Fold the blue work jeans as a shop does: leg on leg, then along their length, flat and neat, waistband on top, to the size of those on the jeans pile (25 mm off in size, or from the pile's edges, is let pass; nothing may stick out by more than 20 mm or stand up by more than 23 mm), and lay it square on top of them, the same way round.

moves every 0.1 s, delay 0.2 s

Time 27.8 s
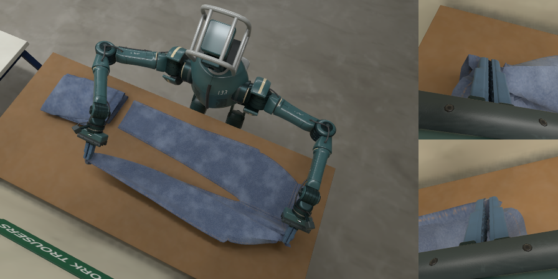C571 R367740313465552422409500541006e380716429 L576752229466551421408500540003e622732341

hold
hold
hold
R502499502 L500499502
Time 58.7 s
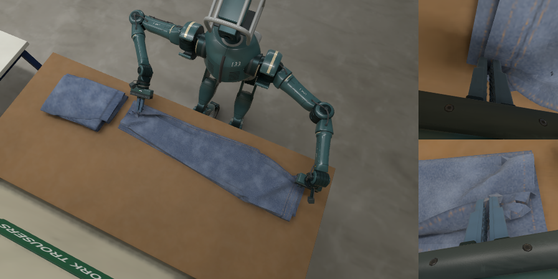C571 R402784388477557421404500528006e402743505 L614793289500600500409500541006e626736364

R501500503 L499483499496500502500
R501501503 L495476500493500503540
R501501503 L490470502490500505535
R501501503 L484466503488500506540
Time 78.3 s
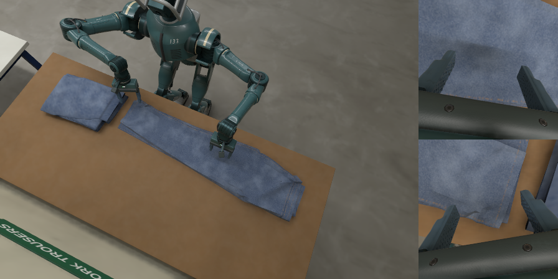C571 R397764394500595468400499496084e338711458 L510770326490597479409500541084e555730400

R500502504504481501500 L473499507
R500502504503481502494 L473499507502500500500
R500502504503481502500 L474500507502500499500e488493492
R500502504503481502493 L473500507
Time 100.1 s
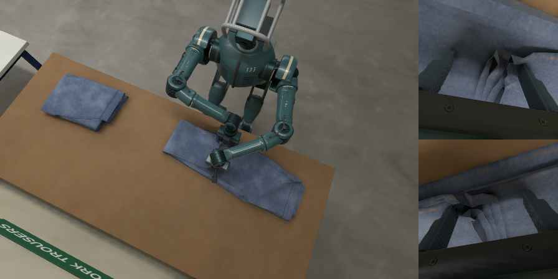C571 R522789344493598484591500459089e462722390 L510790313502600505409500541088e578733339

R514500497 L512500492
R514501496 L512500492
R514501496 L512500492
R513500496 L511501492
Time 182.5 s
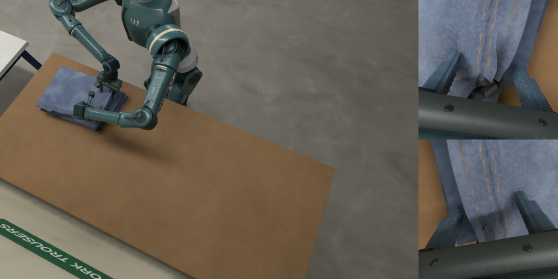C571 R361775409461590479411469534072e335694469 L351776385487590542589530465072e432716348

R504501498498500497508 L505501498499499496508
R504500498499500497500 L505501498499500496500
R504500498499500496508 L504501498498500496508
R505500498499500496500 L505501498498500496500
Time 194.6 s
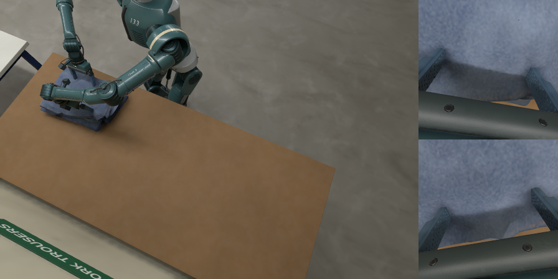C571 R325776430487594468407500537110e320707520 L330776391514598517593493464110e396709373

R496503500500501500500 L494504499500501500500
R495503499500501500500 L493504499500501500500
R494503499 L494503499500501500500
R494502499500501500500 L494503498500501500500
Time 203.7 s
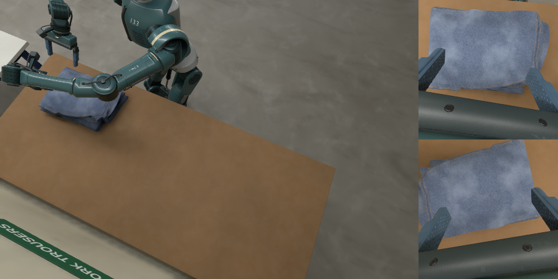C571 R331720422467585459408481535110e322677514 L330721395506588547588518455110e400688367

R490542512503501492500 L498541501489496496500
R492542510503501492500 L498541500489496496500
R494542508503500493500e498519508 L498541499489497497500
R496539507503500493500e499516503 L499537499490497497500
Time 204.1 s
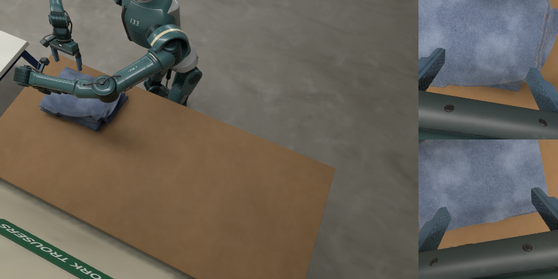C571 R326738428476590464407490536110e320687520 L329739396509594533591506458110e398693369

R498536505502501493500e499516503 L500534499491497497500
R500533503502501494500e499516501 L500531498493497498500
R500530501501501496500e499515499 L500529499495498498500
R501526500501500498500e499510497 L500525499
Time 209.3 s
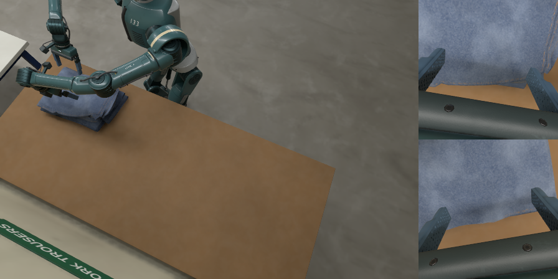C571 R322744429480592466408494538110e319692522 L324745395511596526591501458110e392697376

R513455487497498509500 L506456499512504504500
R516457485497498508500 L508457498512503504500
R516460484497499508500 L508459498511503503500
R515462485497499507500e507475483 L508463497510503503500
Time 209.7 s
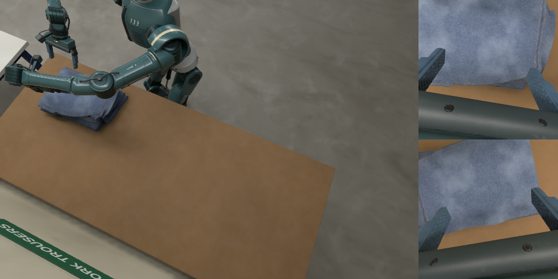C571 R327725424469587461408483536110e321683518 L326727395507591541588514454110e396691372

R515467486498499507500 L507466498509503503500
R515470486498499506500 L507470498508502503500
R514475487498499505500 L506474498507502502500
R512478489498499504500 L505477497507502502500
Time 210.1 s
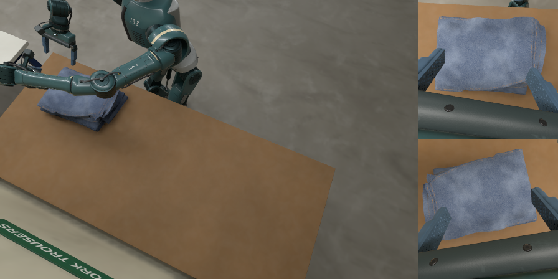C571 R334710418461582458410475535110e324673511 L330711394505584554585525453110e399686369

R511481490499499504500 L505479498506502502500
R510484491499499504500 L505483498505501501500
R507491494 L503490499
L501496500
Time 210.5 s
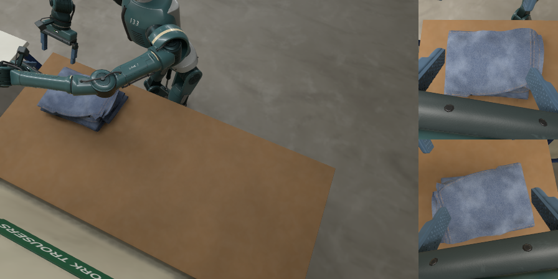C571 R339701414456578455411470535110e327667505 L332701393503579561583532454110e400683368

hold
hold
R500500500 L507506493500499503496
L515512486501499505492
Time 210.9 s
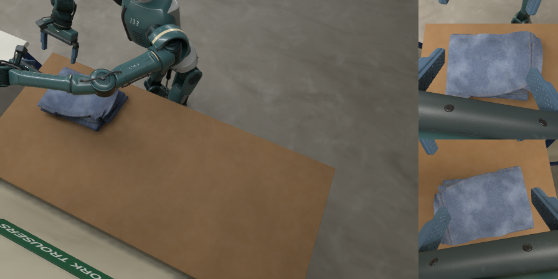C571 R340699413455577455411469535110e328665503 L332700393504578562583533454110e400682368

L520516481501498506500
L520516482501498507494e533516470
L519517482501498508500e534516473
L520519481501498508493e537517475
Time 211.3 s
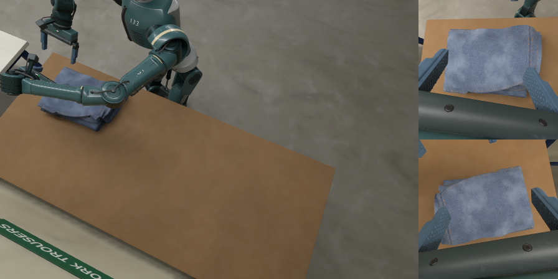C571 R340699412455577455411469535110e328665503 L339704387497578563581539456098e409687359

L522522479501498509500
L522524479501497510492
L521527479501497511500
L520528480502497512491
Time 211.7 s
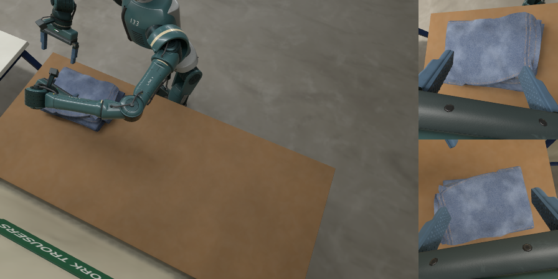C571 R340699413455577455411469535110e328665503 L347713380485576563577549459085e425694349

L520530481502497513500
L518532482502496514489
L515534484501496514500
L513534486502496515489
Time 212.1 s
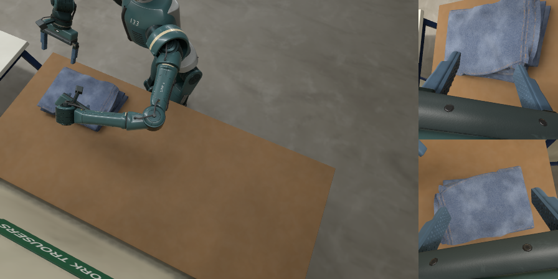C571 R340699413455577455411469535110e328665503 L356725371468570563568564464068e444704343

L510535488502496515500
L508536489502496515490
L505534492502496515500
L503533494501496514491
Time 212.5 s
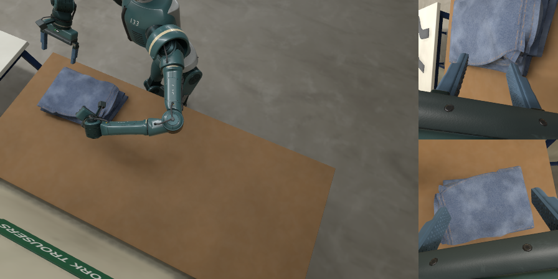C571 R340699413455577455411469535110e328665503 L361740366449560562555578470048e462712343

L502531496501496513500e515508504
L501529497501496513494
L500527498501497511500
L499525500501498509500e505527509
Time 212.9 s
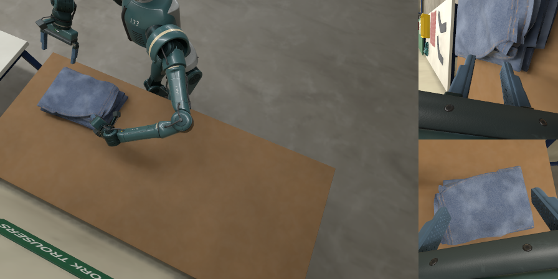C571 R340699413455577455411469535110e328665503 L363753363435547560540588474031e471717345

L496522502501499506500e501532511
L495523504e497528510
L492520506e493520507
L491519508500500499497e491517506
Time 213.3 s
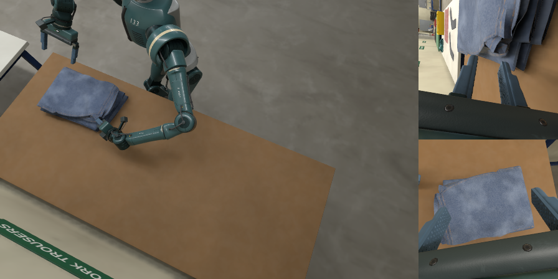C571 R340699413455577455411469535110e328665503 L362763363428538558530592476029e473726348

L490517508e491515506
L490516508e491514506
L493511505e494510505
R500500500
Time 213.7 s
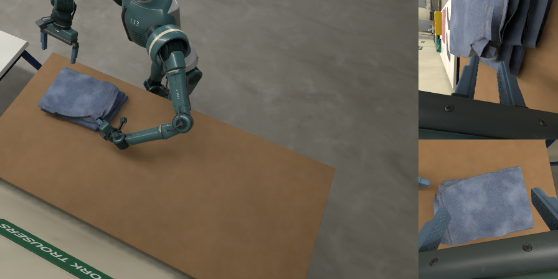C571 R340699413455577455411469535110e328665503 L358771367429539559531592476026e469734351

hold
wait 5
L500499501
hold
hold
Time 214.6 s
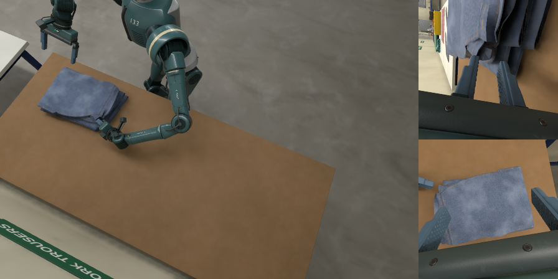C571 R340699413455577455411469535110e328665503 L357773368429539558531592476026e468737352

hold
L497498503500500500496
L494496505
L492495507
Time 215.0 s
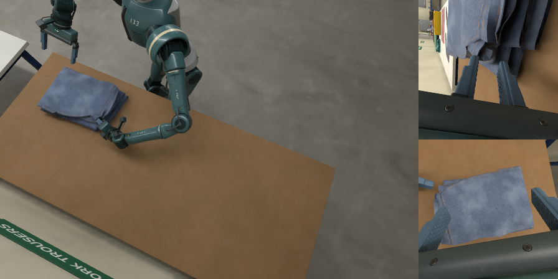C571 R340699413455577455411469535110e328665503 L357773368429539558531592476025e468736352

L492497508
L491498507
L492499506
L493499506
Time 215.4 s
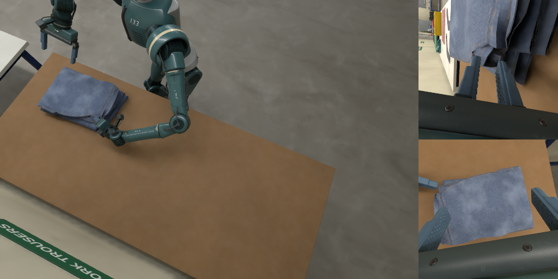C571 R340699413455577455411469535110e328665503 L354771371429539558531592476022e466737352

L494500506
L495500504
L497500502
hold
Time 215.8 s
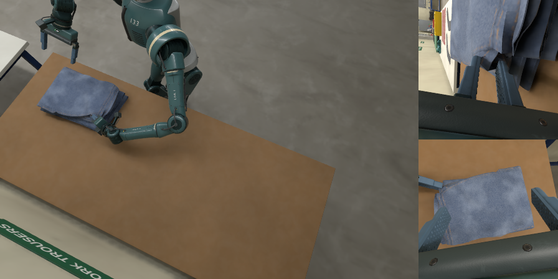C571 R340699413455577455411469535110e328665503 L351771373429539558531592476022e463738352

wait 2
L499501500500500500496
L499502501
L499502501500500500496
L499502501500500500496
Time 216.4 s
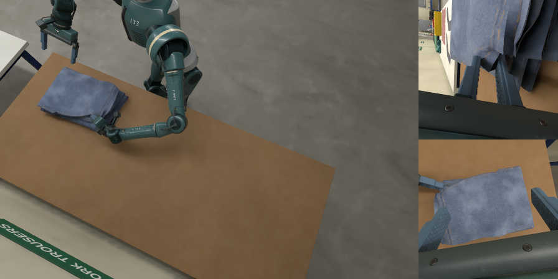C571 R340699413455577455411469535110e328665503 L350771373429539558531592476018e462738352

L499502501
L499502501500500500496
hold
L500501501500500501497
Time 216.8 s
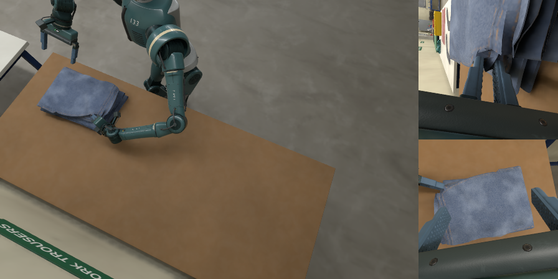C571 R340699413455577455411469535110e328665503 L349772374429539558531592476011e462738353

hold
L500500500500500500497
hold
hold
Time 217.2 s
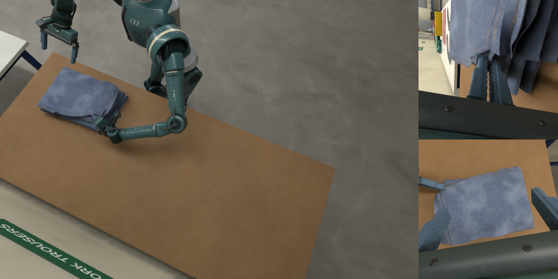C571 R340699413455577455411469535110e328665503 L349773374428538558530592476002e462739353

L501500500
L502500499
L503500499500500500505
L505500498
L506500498
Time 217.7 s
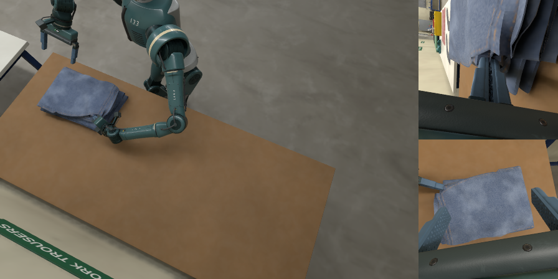C571 R340699413455577455411469535110e328665503 L350773374429539558530592476002e462739353

L507501497
L507501497
L507501498
L506500498
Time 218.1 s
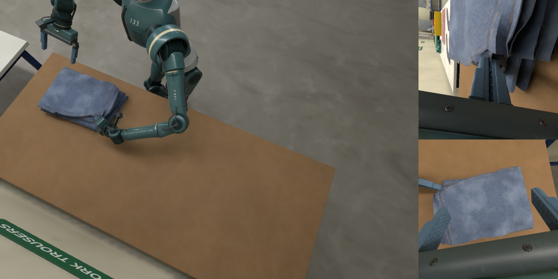C571 R340699413455577455411469535110e328665503 L352773373428539558530592476002e464738353

L505500498
hold
L502501499
hold
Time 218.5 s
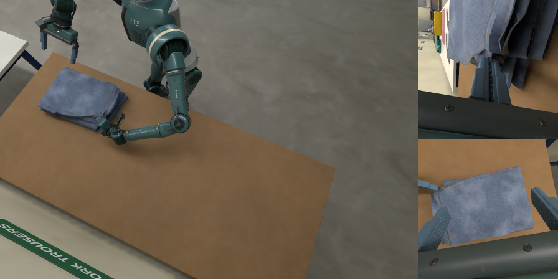C571 R340699413455577455411469535110e328665503 L355773372429539558530592476002e467737352

hold
hold
L500501500
L499502500
L499504500
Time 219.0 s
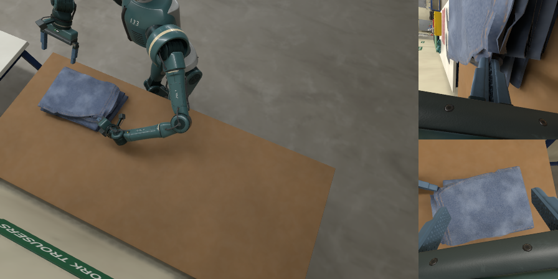C571 R340699413455577455411469535110e328665503 L355773372429539558530592476002e467737353

L498504500
L498504500
L499504500500500500515
L500503500
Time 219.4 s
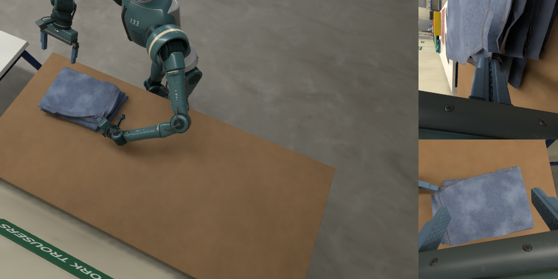C571 R340699413455577455411469535110e328665503 L354774372429539558530592476002e466738353

hold
hold
hold
L501500499
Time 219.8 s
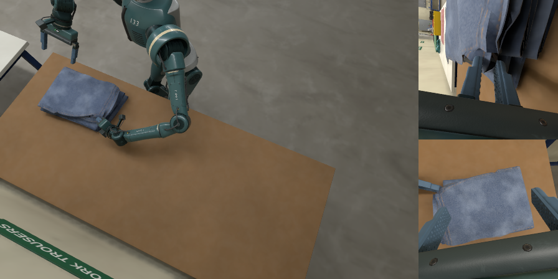C571 R340699413455577455411469535110e328665503 L354775372428539558530592476017e466739353

L503500498
L506500495
L508499493
L511499490
L514497489500500500503e512501502
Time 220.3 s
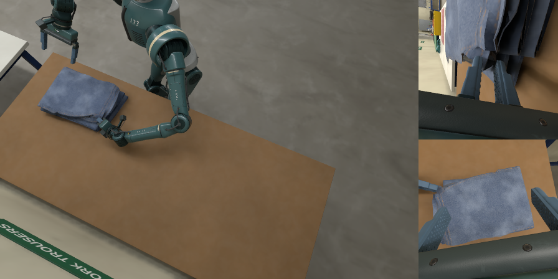C571 R340699413455577455411469535110e328665503 L356775371428539558530592476017e467738353

L514493488e512501503
L513491490e511497501
L508494493
hold
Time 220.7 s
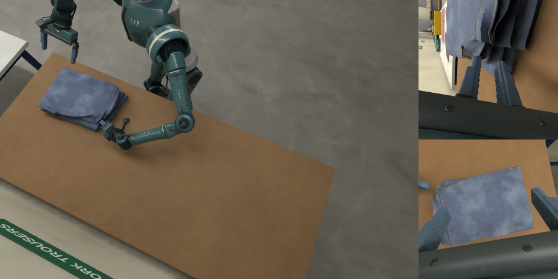C571 R340699413455577455411469535110e328665503 L361773366428539558530592476020e471738354

L500500500
hold
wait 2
R500502496500503498500
R500505493501506496496
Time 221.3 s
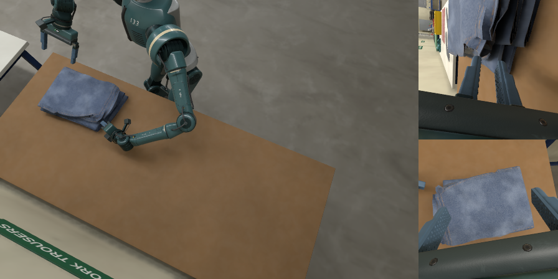C571 R340699413455577455411469535110e328665503 L363772365428539558530592476020e473737354

R500508490501507495500
R500508490501507495492
R500510490501508495500
R500512489502510494496
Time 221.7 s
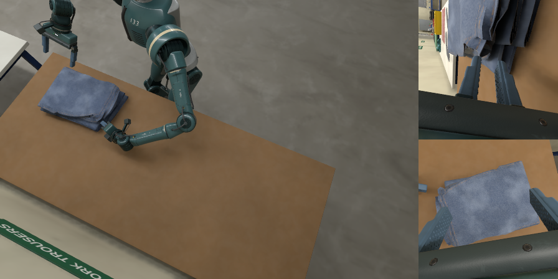C571 R340701410456580459413474541102e328665499 L363772365428539558530592476020e473737353

R501515487502511493500
R501517486502512492495
R501520486502513491500
R501524486502514490495
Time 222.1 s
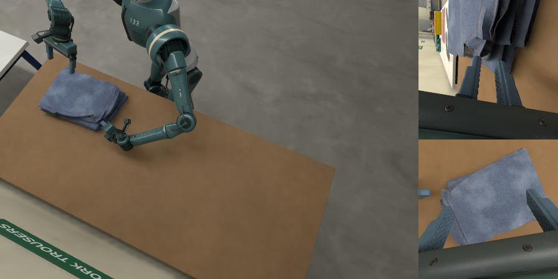C571 R340707405459585468418480553094e330667491 L363772365428539558530592476020e473737353

R501527486502515490500
R501530486502516490494
R502532486502516489500
R502535487502517489494
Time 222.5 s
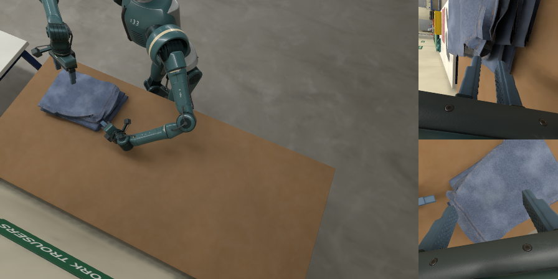C571 R341717399466592479429489569084e332672481 L363772365428539558530592476020e473737353

R502536489502517489500
R502536490502516489496
R502535491502515490500
R503534492502514490495
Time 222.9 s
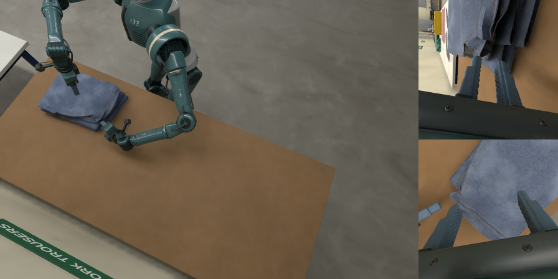C571 R342732393477597490447496584072e335680473 L363772365428539558530592476020e473737353

R503532494502513491500
R502530495502512492500
R502528496501509495500
R502526496500505497500
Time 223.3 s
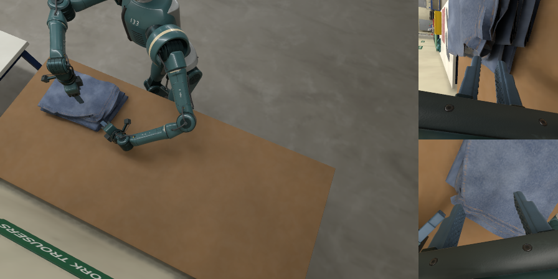C571 R343746390490599497465499594067e337690467 L363772365428539558530592476020e473737353

R501525497
R500524497
R500523498
R500520499
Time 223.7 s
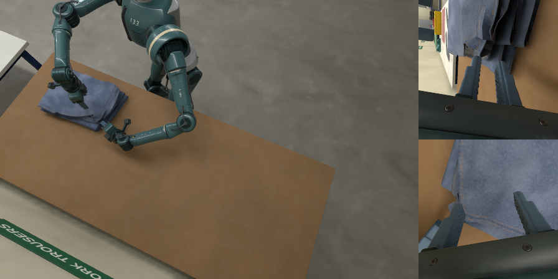C571 R343757389494600498471500596067e339697465 L363772365428539558530592476020e473737353

R501513500
R500504499
hold
hold
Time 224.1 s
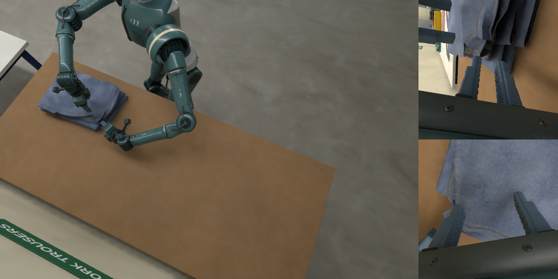C571 R344764388494600498471500596067e339701464 L363772365428539558530592476020e473737353

R500506499
R500512498
R501516499
R501515500
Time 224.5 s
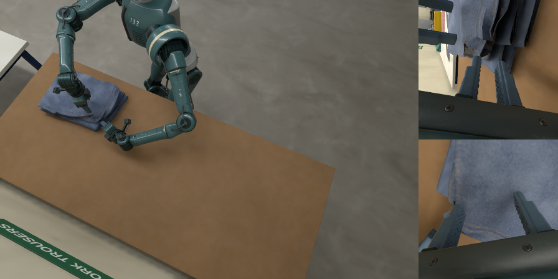C571 R344765388494600498471500596067e340701464 L363772365428539558530592476020e473737354

R500513500
R500512500501500500497
R500511500
R500511500
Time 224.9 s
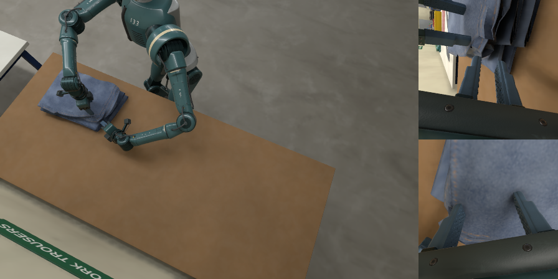C571 R344771387494600498471500596065e341705463 L363772365428539558530592476020e473737354

R499510500
R499510501
R500510501
R500510501500500500503
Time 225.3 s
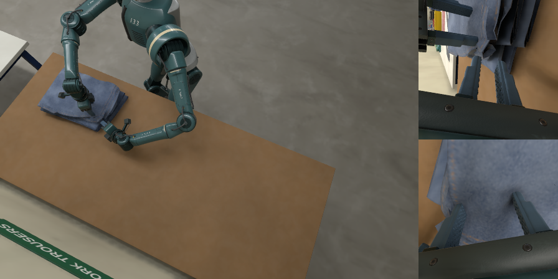C571 R344774387494600498471500596064e342707462 L363772365428539558530592476020e473737354

hold
R499509501
hold
hold
hold
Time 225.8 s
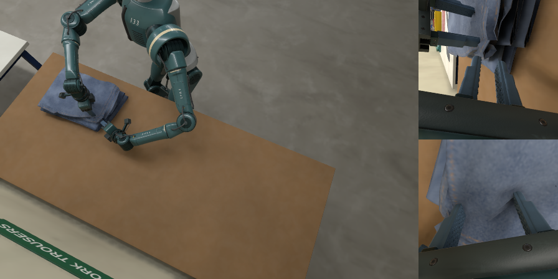C571 R344775387494600497471501596066e341707462 L363772365428539558530592476020e473737354

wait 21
R500506501
R500503501
R499500501
R499497501
R499493500
R500489500
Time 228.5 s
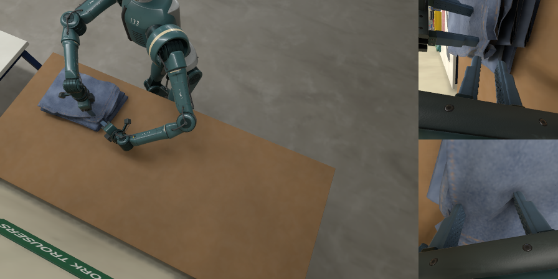C571 R344774387494600498471501596066e341707463 L363772365428539558530592476020e473737354

R500485500500500500497
R500482500
R499482500500500500490
R500485500
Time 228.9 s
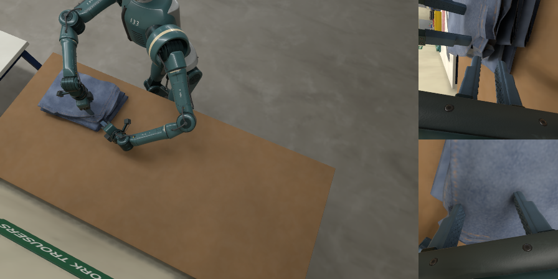C571 R344770387494600498471500596067e341704463 L363772365428539558530592476020e473737353

R500491500500500500510
R500497500
hold
hold
